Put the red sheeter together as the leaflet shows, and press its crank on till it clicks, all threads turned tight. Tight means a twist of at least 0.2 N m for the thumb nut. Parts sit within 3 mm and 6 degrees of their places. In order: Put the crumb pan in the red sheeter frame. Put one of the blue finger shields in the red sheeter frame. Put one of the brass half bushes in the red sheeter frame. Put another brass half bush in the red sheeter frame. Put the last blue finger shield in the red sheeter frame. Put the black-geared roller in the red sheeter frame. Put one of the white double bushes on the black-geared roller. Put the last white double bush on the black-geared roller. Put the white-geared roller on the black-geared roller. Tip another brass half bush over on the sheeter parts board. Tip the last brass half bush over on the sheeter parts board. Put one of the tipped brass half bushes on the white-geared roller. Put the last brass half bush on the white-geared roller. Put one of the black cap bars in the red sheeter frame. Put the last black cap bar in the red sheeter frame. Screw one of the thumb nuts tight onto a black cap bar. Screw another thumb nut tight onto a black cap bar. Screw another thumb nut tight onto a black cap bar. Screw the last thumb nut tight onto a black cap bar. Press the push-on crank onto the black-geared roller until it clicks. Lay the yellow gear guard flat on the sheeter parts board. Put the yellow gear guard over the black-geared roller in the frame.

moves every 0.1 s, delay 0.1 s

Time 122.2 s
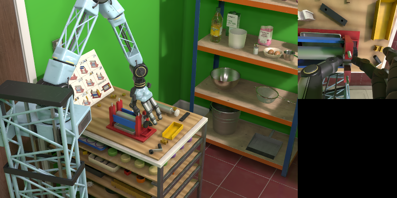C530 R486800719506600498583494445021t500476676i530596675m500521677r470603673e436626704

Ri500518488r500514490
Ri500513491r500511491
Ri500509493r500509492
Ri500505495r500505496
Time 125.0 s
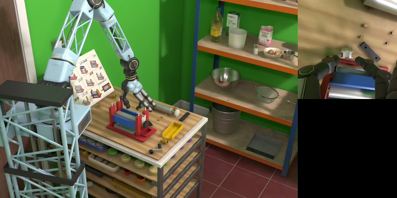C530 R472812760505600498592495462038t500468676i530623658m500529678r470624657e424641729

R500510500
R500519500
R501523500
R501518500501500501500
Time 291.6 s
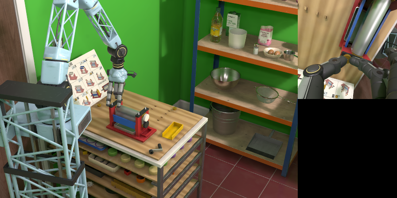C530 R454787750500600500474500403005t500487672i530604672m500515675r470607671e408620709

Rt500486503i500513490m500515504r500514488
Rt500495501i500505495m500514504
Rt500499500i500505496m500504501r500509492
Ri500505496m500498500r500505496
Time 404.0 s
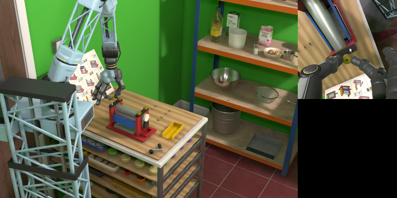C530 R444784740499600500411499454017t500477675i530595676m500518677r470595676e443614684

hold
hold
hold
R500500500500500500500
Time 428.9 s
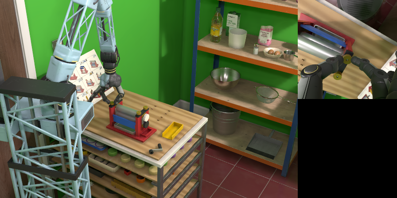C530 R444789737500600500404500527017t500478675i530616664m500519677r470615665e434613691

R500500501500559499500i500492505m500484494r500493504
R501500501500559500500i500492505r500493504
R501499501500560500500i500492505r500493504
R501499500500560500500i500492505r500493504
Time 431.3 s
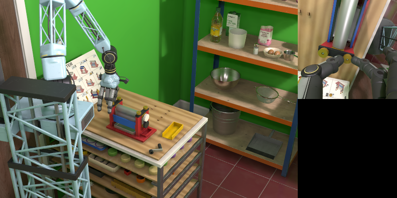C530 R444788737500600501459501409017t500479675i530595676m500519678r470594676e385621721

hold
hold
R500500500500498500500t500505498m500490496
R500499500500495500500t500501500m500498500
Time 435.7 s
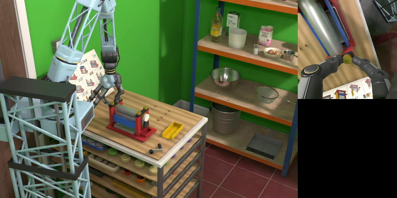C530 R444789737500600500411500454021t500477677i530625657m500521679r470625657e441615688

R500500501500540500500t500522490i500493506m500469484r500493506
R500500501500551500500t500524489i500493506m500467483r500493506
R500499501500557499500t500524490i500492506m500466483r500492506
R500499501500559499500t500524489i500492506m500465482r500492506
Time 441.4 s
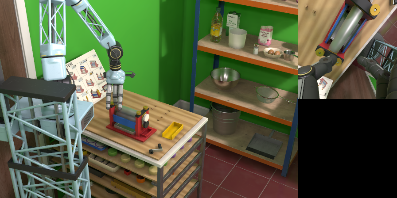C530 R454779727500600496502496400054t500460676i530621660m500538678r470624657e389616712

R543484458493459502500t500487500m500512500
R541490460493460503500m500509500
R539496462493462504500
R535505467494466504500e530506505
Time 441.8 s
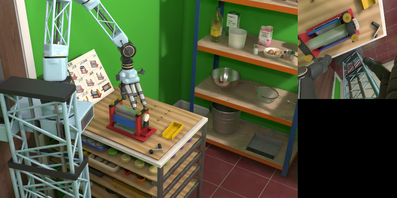C530 R471772711501599488556489418081t500447676i530621660m500552679r470624657e401612705

R531513471495471504500e531511512
R526520474495474504500e533514514
R523526478496478503500e537516514
R521531480496481503500e540518515
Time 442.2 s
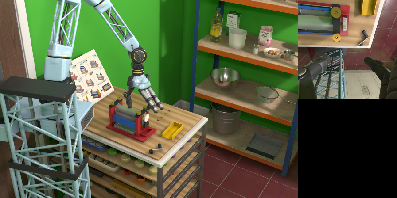C530 R484777699502598481586489451086t500445676i530621660m500554679r470624657e415615708

R519536482497482503500e543521515
R519540481497481503500e547524513
R520542480497481504500e550527510
R522546479497480504500
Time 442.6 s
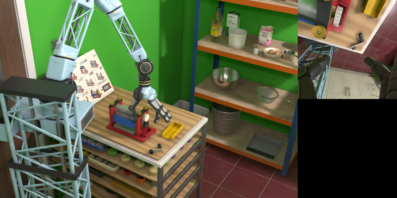C530 R492791691502597477597492476086t500444676i530621660m500554679r470624657e432624714

R524550478497478505500
R522548478497479505500
R518540481497482504500
R511526488498488502500
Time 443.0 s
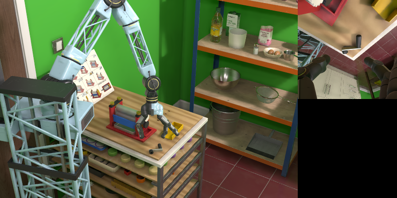C530 R501810682502596473600499506086t500444676i530621660m500554679r470624657e455638717

R505512495
hold
hold
hold
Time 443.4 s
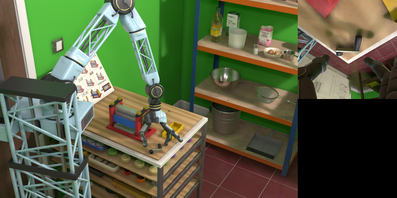C530 R504817679503596471599502517086t500444676i530621660m500554679r470624657e462644717

R500506500501500501500
R500513500
R501517499501500501500
R501516500
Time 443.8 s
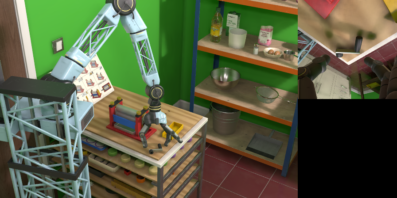C530 R504820679503596472599502517086t500444676i530621660m500554679r470624657e464646717

R500514500
R499511499501500500500
R500506500
hold
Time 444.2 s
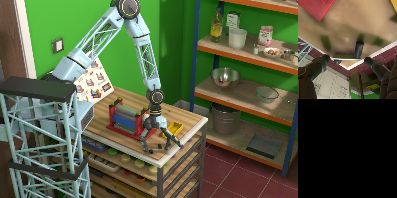C530 R505825679502596473599503517086t500444676i530621660m500554679r470624657e468650717

hold
R499500500
hold
hold
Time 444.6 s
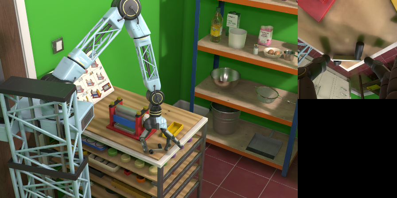C530 R505826679502596473599502517086t500444676i530621660m500554678r470624657e469650716

Rt500502500i500504496m500499500
Rt500505500m500495500
Rt500509500m500492500
Rt500511500i500504496m500489500
Rt500503500i500504496m500496500
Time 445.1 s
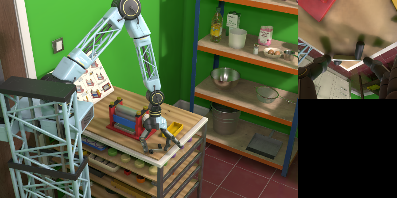C530 R505826679502596473599502517078t500448676i530620661m500550678r470624657e469650716

Rt500510499i500502498m500485498r500495504
Rt500518496i500499501m500472493r500493506
Rt500525494i500495504m500463489r500492506
R500500500t500524495i500494505m500465490r500492506
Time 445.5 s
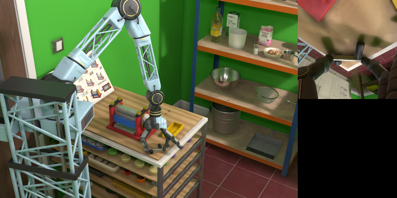C530 R505826679502596473599503517067t500453676i530618663m500544678r470621660e469650716

Rt500525495i500493505m500464490r500492506
Rt500524495i500494504m500465491r500492505
Rt500523496i500496503m500467492r500492505
Rt500522496m500468492r500492505
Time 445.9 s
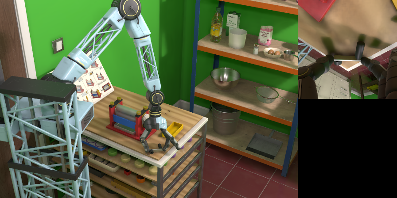C530 R505826679502596473599503517066t500454675i530609670m500544678r470611667e469650716

Rt500521496i500502499m500469492r500492505
R500496500r500492505
R500489500m500470493r500491504
R500477500t500520496
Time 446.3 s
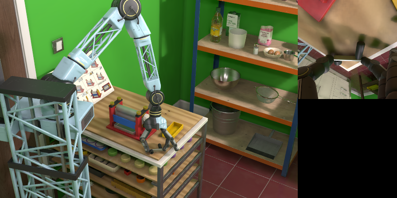C530 R505826679502596473599503517066t500454675i530608670m500544678r470602673e469650716

R500464500
R500452500
R500442500
R499436500
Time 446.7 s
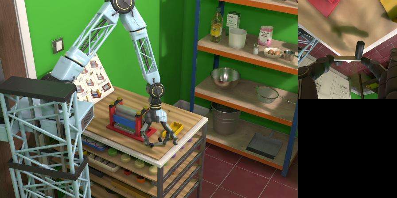C530 R505813679502596473599502517066t500454675i530608670m500544678r470595676e460639713

R499434501
R495439506500499501500
R489449514500497501500
R480464525500493500500
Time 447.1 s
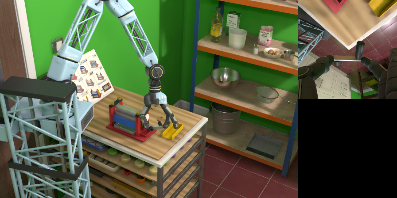C530 R504787680502597474598502517066t500454675i530608670m500544678r470595676e441622704

R470480538500489500500
R462491547500486500500
R458497552501485500500
R457500553501484500500
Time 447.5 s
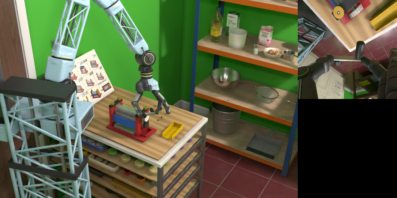C530 R493777693506597475595502530066t500454675i530608670m500544678r470595676e424614701

R457500553501484500500
R457500553501484500500
R457500553502484500500
R457500552501484499500
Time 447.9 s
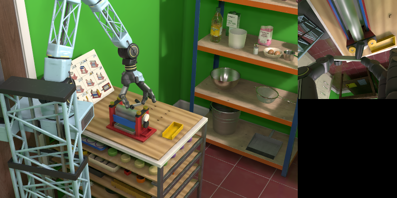C530 R475777714512597478586501551066t500454675i530608670m500544678r470595676e411612703

R457500553501485499500
R457500554501485499500
R458500553500484499500
R459503550500485499500
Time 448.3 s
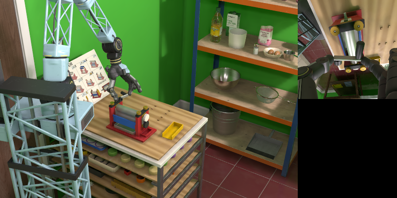C530 R458777736518597482573499568066t500454675i530608670m500544678r470595676e399612706

R462508547500486499500
R469519538500489499500
R479534526500492499500
R489548515500495500500
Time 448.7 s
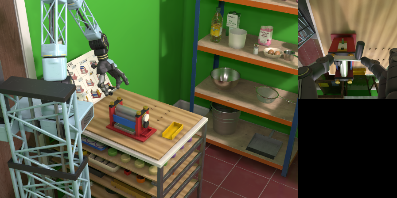C530 R442780754524596486558498581066t500454675i530608670m500544678r470595676e390616713

R496557506
R500556501
R501547499
R501531499
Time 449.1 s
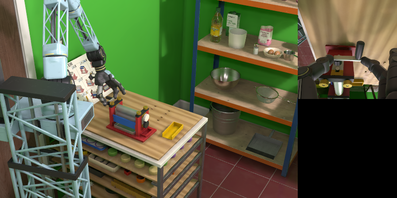C530 R439801758524596486554499584066t500454675i530608670m500544678r470595676e388630732

R501514499
hold
hold
R500499499501500500500
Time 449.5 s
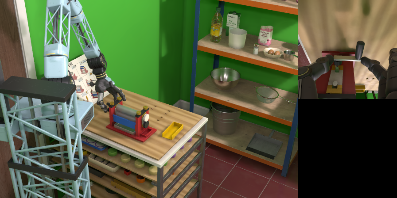C530 R439809758524596486555498584066t500454675i530608670m500544678r470595676e389636738

hold
hold
R504501496500501503500
R507502493501502505500
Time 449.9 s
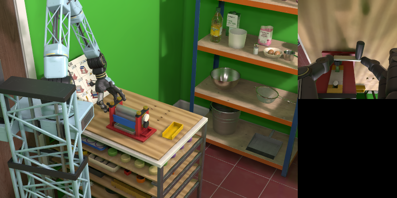C530 R439809758524596487555497584066t500454675i530608670m500544678r470595676e389636738

R507501494501502505500
R503499497
hold
hold
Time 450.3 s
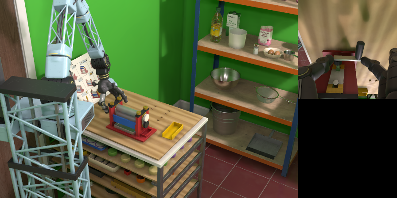C530 R441810756519597487556500583066t500454675i530608670m500544678r470595676e398634737

hold
hold
R502500498
R504500497
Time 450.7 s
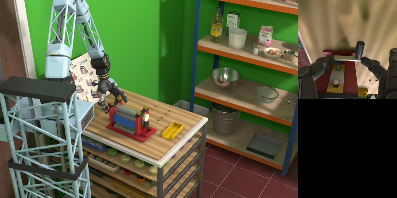C530 R441810756519597487556500583066t500454675i530608670m500544678r470595676e398634737

R506500496
R505499496
R503499497
hold
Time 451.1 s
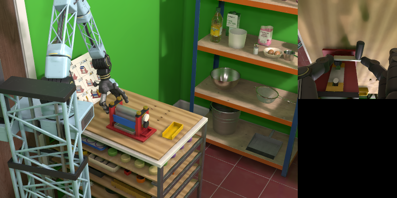C530 R443810755519597487556500583066t500454675i530608670m500544678r470595676e400634736

R501500500
hold
hold
R502500499
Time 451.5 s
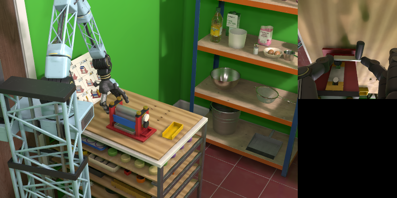C530 R443810755519597487556500583066t500454675i530608670m500544678r470595676e400634736

R503500497
R505500496
R505499497
R504499498
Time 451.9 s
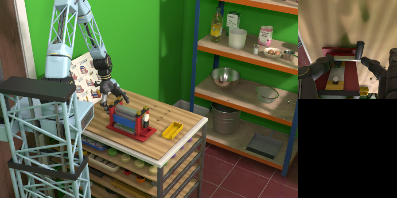C530 R444810754519597487556500583066t500454675i530608670m500544678r470595676e401634736

R503500498
hold
hold
R500500499t500517498m500475495r500499501
R498500501t500515498m500478496
